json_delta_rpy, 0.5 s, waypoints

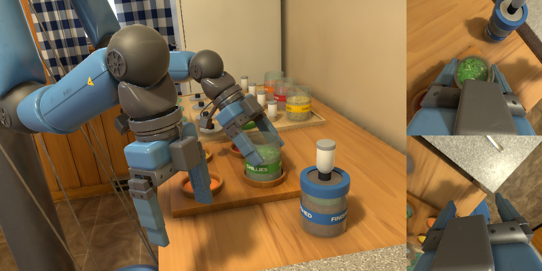R 371 -431 125, 11 -8 -99, -60 -80 0, 94. L 541 -189 87, 48 -42 -77, -66 -75 0, 77. Base. Camera 416 -826 410, -1 92 -39, 99 -4 -10

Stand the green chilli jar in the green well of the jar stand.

{"right": {"position": {"x": -0.3, "y": 0.2, "z": 0.2}}, "left": {"position": {"x": -0.8, "y": 0.3, "z": -1.3}, "rotation": {"roll": -0.1, "pitch": 0.0, "yaw": 0.0}, "grip": 1.00}, "base": {"forward": 0.0, "left": 0.1, "turn_left": 0.0}}
